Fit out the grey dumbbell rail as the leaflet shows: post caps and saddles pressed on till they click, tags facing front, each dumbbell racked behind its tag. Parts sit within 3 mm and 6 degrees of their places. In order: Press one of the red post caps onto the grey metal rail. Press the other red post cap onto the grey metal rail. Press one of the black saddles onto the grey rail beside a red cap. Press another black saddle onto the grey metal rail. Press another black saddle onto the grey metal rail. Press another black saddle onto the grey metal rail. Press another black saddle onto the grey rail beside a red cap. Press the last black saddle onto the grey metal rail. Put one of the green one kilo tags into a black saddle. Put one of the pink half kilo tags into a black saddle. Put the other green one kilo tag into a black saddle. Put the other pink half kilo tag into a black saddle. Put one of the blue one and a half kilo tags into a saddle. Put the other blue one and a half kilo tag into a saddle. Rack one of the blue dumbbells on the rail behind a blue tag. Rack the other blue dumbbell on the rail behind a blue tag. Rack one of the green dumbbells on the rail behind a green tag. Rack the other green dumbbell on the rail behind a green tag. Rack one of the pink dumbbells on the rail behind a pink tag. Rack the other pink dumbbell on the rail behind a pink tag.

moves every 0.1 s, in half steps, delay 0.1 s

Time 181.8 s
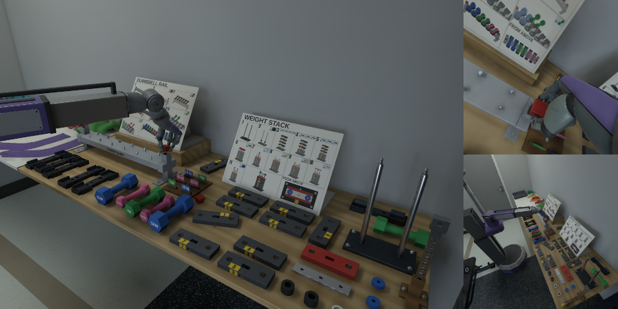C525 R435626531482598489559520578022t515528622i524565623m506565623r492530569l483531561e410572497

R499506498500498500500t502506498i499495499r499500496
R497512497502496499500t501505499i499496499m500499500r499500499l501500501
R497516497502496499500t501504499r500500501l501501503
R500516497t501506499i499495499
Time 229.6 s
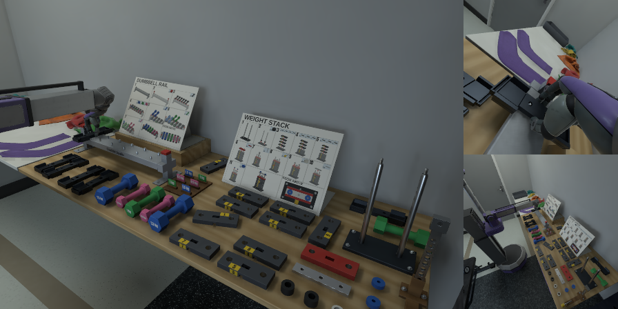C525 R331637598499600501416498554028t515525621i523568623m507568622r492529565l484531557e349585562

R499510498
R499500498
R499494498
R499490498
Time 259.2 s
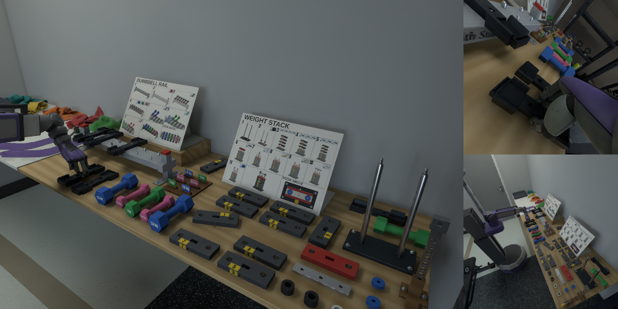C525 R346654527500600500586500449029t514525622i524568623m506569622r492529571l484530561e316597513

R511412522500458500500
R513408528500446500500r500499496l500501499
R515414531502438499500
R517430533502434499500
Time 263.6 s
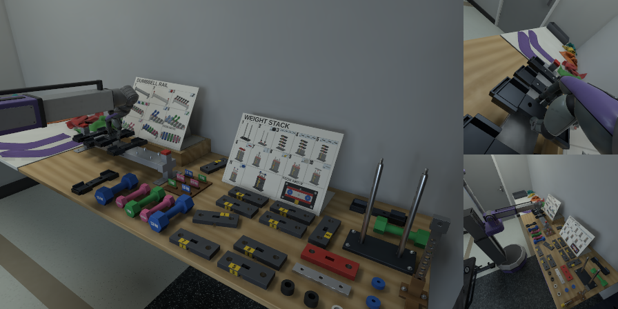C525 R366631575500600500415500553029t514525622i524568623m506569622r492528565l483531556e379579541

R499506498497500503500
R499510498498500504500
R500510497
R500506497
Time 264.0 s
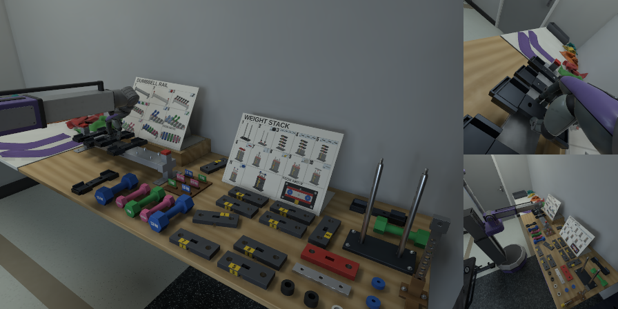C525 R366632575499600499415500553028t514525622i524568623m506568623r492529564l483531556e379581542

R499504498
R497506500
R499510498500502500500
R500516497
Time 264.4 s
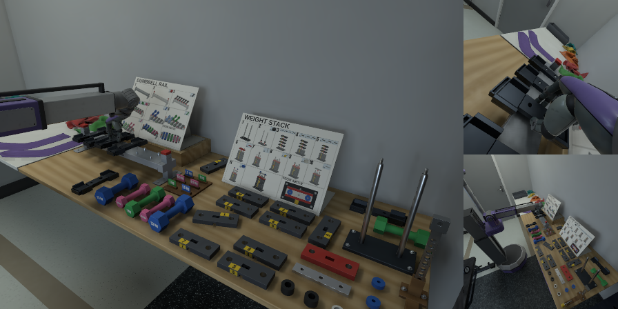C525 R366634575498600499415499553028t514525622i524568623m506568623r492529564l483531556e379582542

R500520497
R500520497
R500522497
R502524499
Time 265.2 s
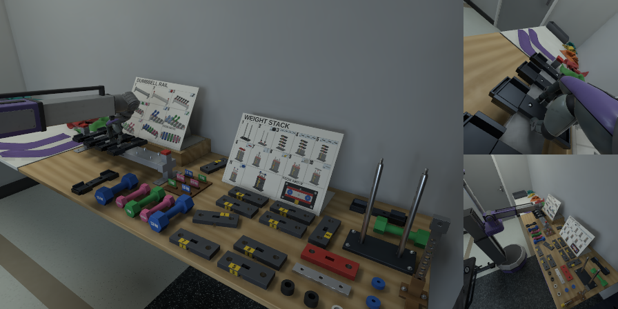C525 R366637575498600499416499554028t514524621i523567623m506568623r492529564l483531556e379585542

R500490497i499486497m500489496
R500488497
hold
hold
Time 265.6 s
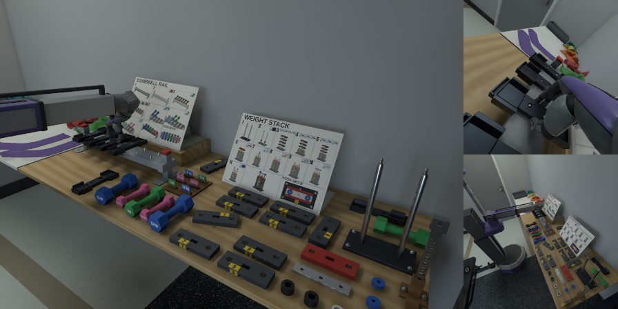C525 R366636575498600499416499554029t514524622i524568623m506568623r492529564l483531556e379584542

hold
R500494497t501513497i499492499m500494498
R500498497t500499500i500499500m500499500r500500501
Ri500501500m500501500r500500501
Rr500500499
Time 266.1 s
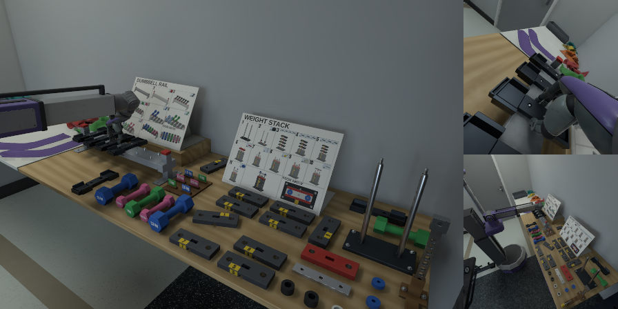C525 R366636575498600499416499554031t514523622i524569624m507569623r492529565l483531556e379584542

Rt500500499i500501500m500501500r500500499
Rt500499500i500501500m500501500
Rt500495500i500508500m500505500r500500501
Rt501493500i500515499m500508500r500500503l500500502
R499490496i499509499m500508500r499501509l499500509
R499480493t501497500i499503499l500499509
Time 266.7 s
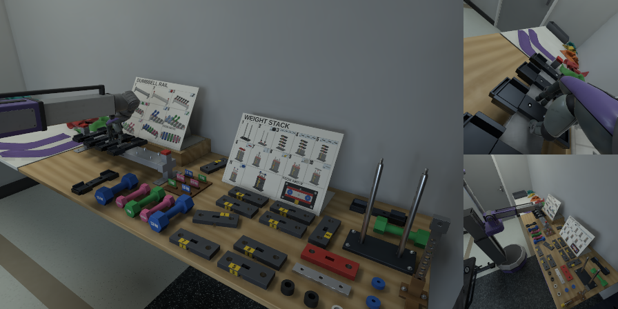C525 R366636575498600499416499554042t514519622i524577624m507575623r493529566l483531557e379584542

R498462476503500497500r499501505l499501509
R499450454507498496500i500498500r500501503
R497454427r500501503l500502505
R498468406503498497500r500501503
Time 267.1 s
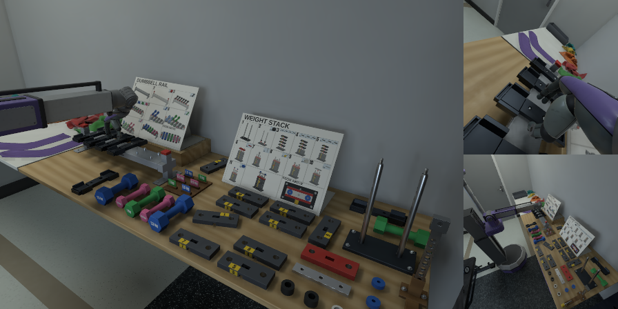C525 R366630570500600501416499554049t515516622i523580623m507579623r492530574l482531566e378579537

R499486385l500501502
R499498369499496498500l500500502
R498516362496496501500
R498534365494496502500
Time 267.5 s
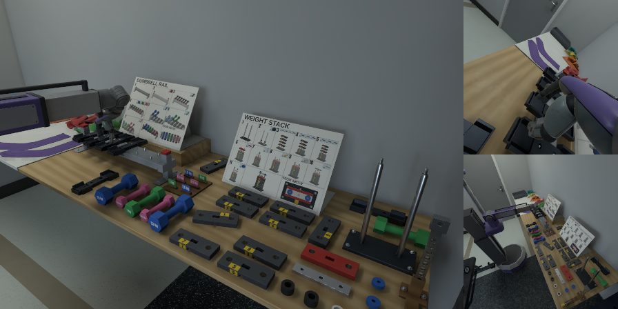C525 R366626549501600503415499553049t515516622i524579623m507580623r492531578l482532569e376575516

R497556376494496502500
R499574395
R500580420497498500500
R500576443
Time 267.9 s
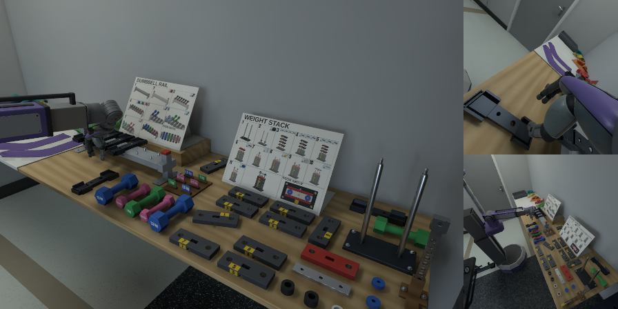C525 R365636524500600501414500551049t515516622i524579623m507580623r492531578l482532570e374584494

R500556469
R501536486
R499516496
R499504498
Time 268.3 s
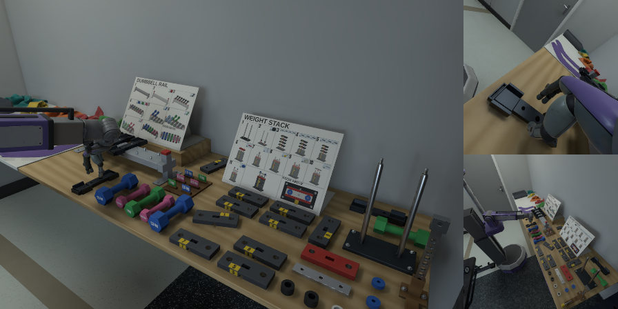C525 R365649516500600500414500550049t515516622i524579623m507580623r492531578l482532570e374594488

hold
hold
hold
hold
R500500500
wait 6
R500506500
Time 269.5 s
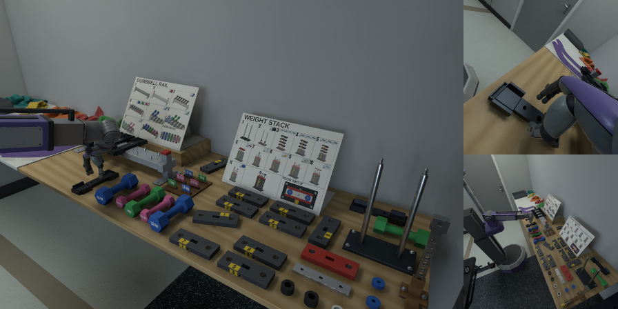C525 R365650516500600500414500550049t515516622i524579623m507580623r492531578l482532570e373594488

R500514500500498500500
R500522500
R500526500
R500524500
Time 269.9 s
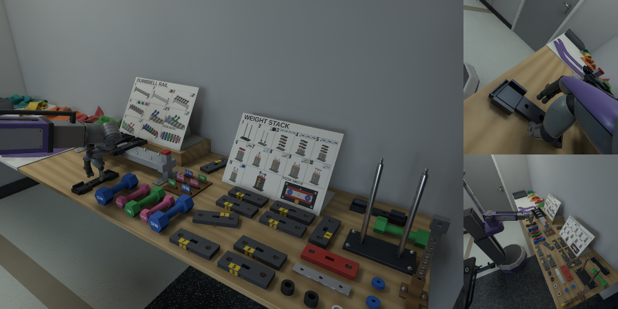C525 R365653516500600500413500549049t515516622i524579623m507580623r492531578l482532570e374596489

R500518500
hold
hold
hold
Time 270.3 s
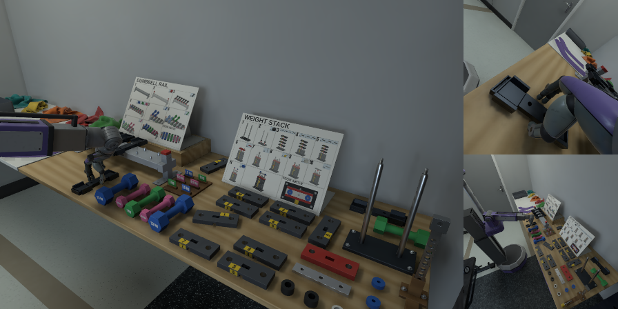C525 R365656517500600500413500549049t515516622i524579623m507580623r492531578l482532570e374600489

R500500497t500501500i500498500m500497499
R502502499t500505500i500495500m500494499
Rt500508500i500492500m500491500
Rt500510500i500490500m500489500
Rt500508500i500489500m500489500
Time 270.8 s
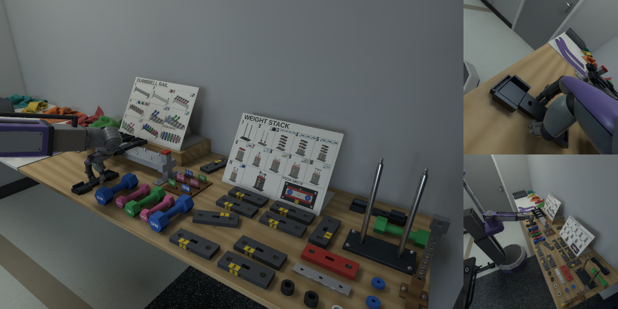C525 R365657517500600500413500549037t515521622i524573623m507572623r492531578l482532570e374600489

Rt500508500i500494500m500495500
Rt500504499i500498499m499498499
Rt501514495i499495498m499495497r500499497l501500497
Rt502523492i498490497m499490495r500499496l502499496
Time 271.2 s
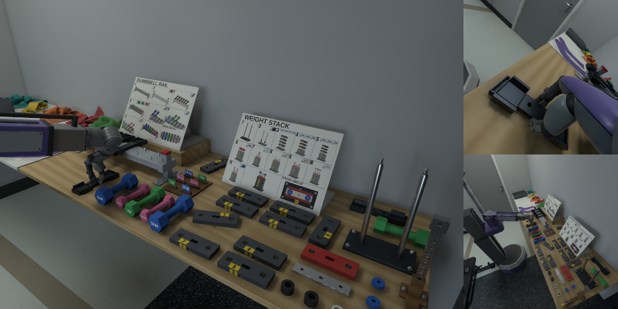C525 R365657517500600500413500549031t515523623i524569624m506569623r492531578l482532570e374600489

Rt503524492i498488497m499488496r500499496
Rt503524492i499485497m499486496r500499496l502499496
R499498498r500499496l501499496
Ri499486497r500499496
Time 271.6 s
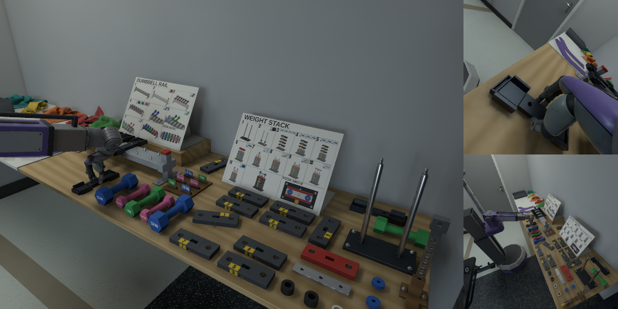C525 R365657517500600500413500549029t515524622i524568623m506568623r492530574l483531565e374600489

Rr500499496l501499496
Rm500488495r500499496
hold
Rt502525491r500499496l500501498
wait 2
R502490499r500500497l500501499
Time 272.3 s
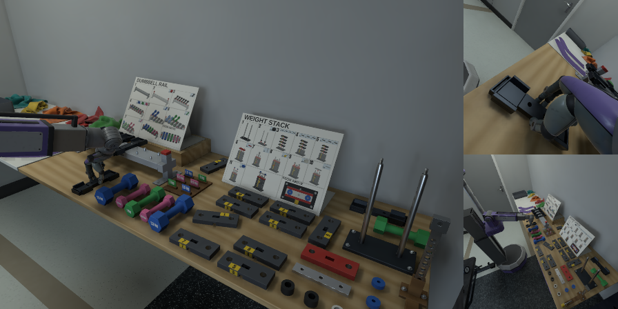C525 R365657517500600500413500549028t515524622i524567623m506567623r492528567l483530558e374600489

R502476499
R499456498
R499438498
R499418498
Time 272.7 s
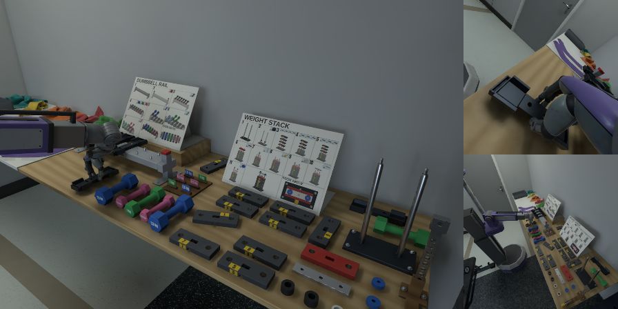C525 R365651517500600500413500549028t515524622i524567623m506567623r492528565l483531557e374597489

R502408499r500501498l501500500
R510410502
R520420509
R540440517501502502500
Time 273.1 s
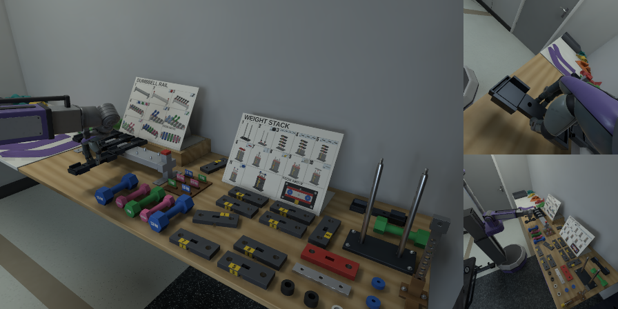C525 R366633517501600500413501549028t515524622i524567623m506567623r493528564l483531557e374582488

R563458526
R587478537500502500500
R606492548
R616500550500502500500
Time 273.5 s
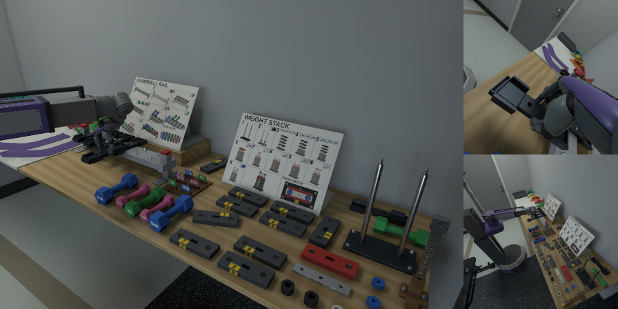C525 R380626523500600500414500551028t515524622i524567623m506567623r493528564l483531557e385575494

R620502552500504500500
R621506551
R614512549
R599516543502502499500
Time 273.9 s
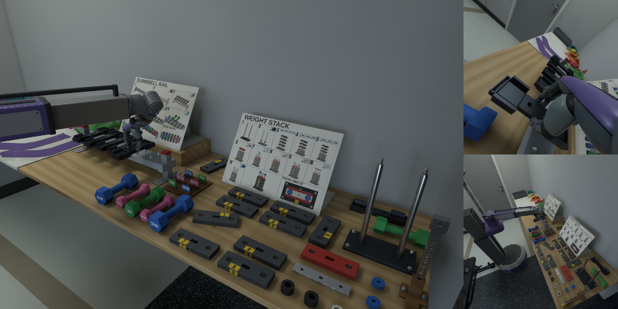C525 R404627534499600500415500552028t515524622i524567623m506567623r493528564l483531557e408576505

R579518534
R553514521500502497500
R533508512
R515502506
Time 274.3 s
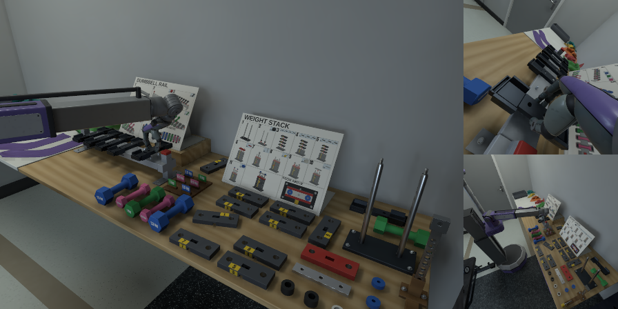C525 R419631540500600500415500553028t515524622i524567623m506567623r493528564l483531557e425579513

hold
hold
hold
hold
hold
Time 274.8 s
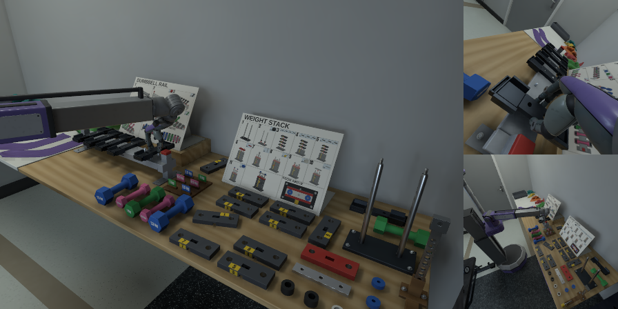C525 R420631541500600500415500553028t515524622i524567623m506567623r493528564l483531557e426579514

R497496497
hold
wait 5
R499504498503502500500
R497510497
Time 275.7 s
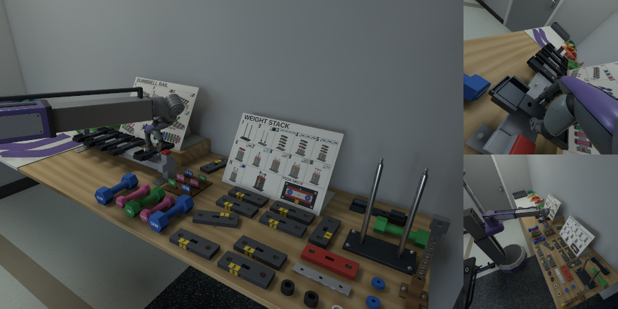C525 R420631541500600500415500553028t515524622i524567623m506567623r493528564l483531557e426579513

R497512497
R497508497501500502500
R499506498
R497506500
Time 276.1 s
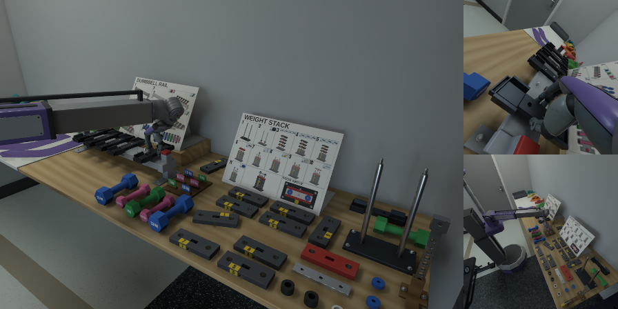C525 R420633541500600501416499554028t515524622i524567623m506567623r493528564l483531557e426582512

R497508500
R499512498500502500500
R500518497
R500520497
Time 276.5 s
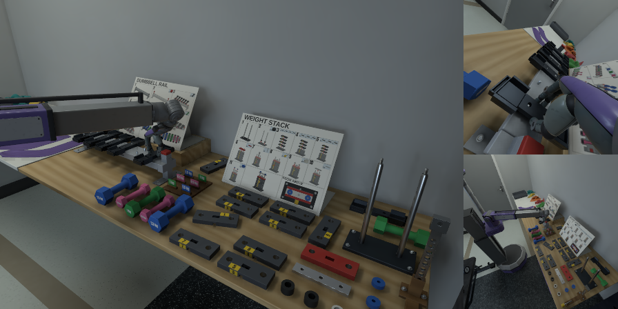C525 R420636541499600501416499554028t515524622i524567623m506567623r493528564l483531557e426584512

R499520498t504524492i497486497
R499524498
hold
hold
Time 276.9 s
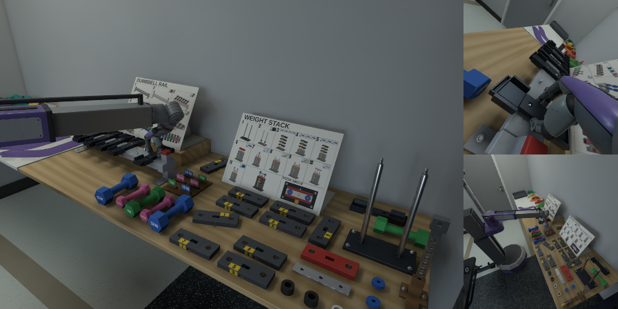C525 R420637541500600502416499554028t514524621i522567623m506567622r493528564l483531557e426585512

R502510499
R502498499
R502492499
R500488500t503525492i500487496
hold
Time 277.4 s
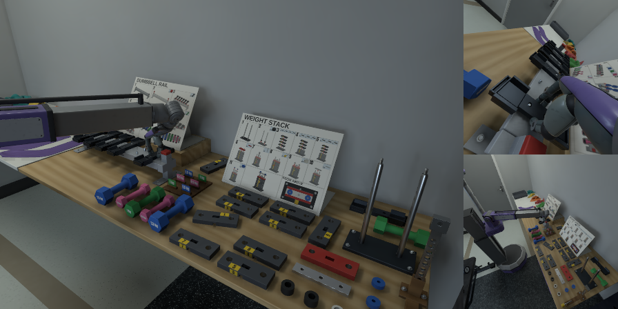C525 R420637541499600501416499554029t515524622i522567623m506567623r493528564l483531557e426585512

R499490498
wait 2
R499494498t501513497i499493499m500493498
R499496498t500500499i500500501m500499500r500500501
R499498498t500499500i500501500m500501500r500500499
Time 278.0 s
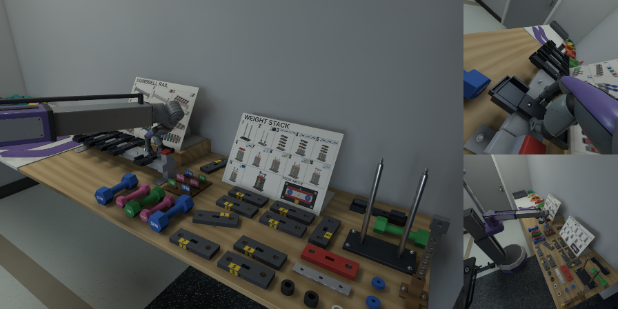C525 R420637541500600501416499555029t515523622i524568623m506568623r493528564l483531557e426584512

Ri500501500r500500499
Rt501500500i500502499m500501499r500500499
Rt500499500m500501500
Rt500496500i500505499m500505500r500500501l500500501
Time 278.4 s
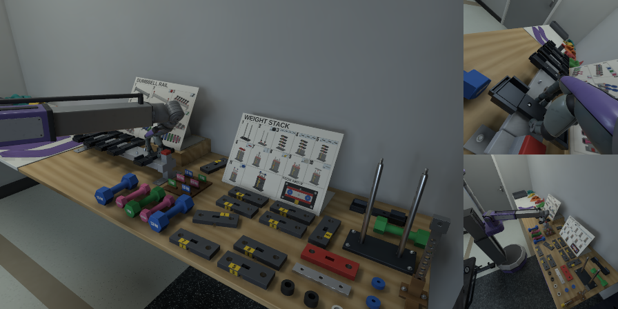C525 R420637541499600501416499555033t515521622i524570623m506570623r493528565l484531557e426585512

Rt500493500i500508500m500509500r499501506l499500502
Rt500495500i500508500l499500508
Rr499500506l500499508
R499496498m500502500r499502508l500501509
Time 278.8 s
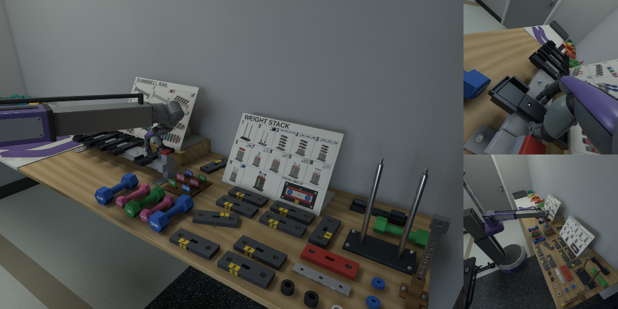C525 R420637541499600501416499555047t515516622i524578623m506578623r492529570l483531561e426585512

R499488498t500499500i500502500m500502500l500501506
R500474497502500499500l500502505
R502450496505506496500r500501502
R506428495509512492500l500501502
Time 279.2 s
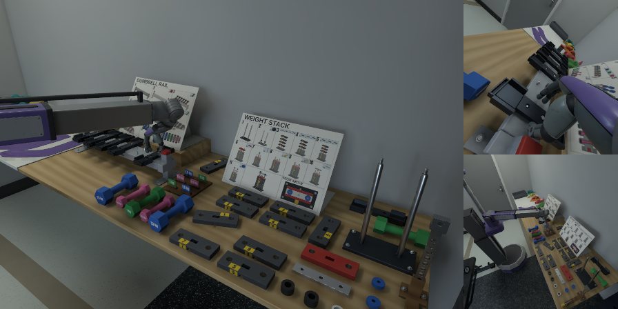C525 R420633541500600502416499555050t515515622i524580623m507580623r491531577l482532569e426583512

R514408491511524491500
R521398491511536491500
R530404489509550495500l500500501
R537420488506558501500
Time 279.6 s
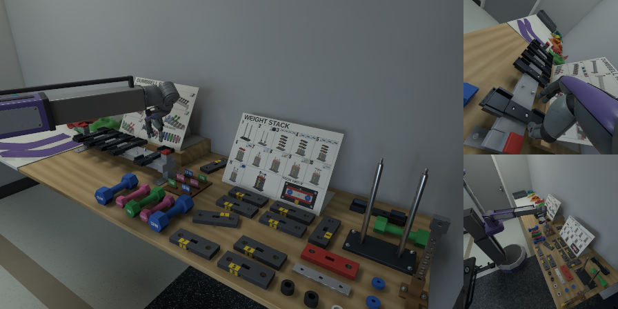C525 R424615540507599508429499570050t515515622i524580623m507580623r491531578l482532570e423568505

R544448487499564508500
R544474490494564512500
R539494491492556512500
R531502490492546509500
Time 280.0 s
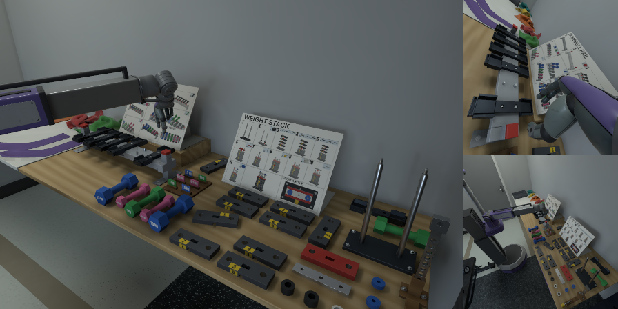C525 R432606537503600504466497594050t515515622i524580623m507580623r491531579l482532570e423558497

R521504494495532507500
R512500496498518501500
R503498497500508500500
hold
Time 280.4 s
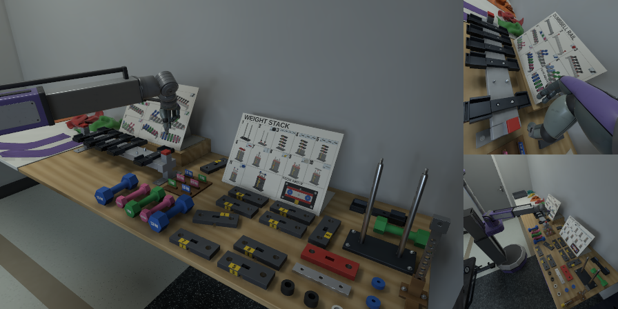C525 R436607536500600500485500599050t515515622i524580623m507580623r491531579l482532570e423558495

R499500498
hold
hold
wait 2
B500497500
